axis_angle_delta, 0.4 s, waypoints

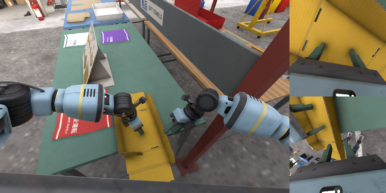R 411 -92 877, -16 51 -85, 26 -80 -53, 38. L 463 57 817, 14 -20 -97, -81 -58 0, 80. Base. Camera 141 4 1396, 67 3 -75, 5 -100 0

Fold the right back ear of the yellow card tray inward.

right position: -3.0 -3.3 -0.5; rotation: -0.96 -0.26 -0.01 4.9; gripper: 4.5
left position: -0.1 0.0 -1.2; rotation: 0.98 0.17 -0.12 0.3; gripper: 8.0
base: 0.0 0.0 0.0
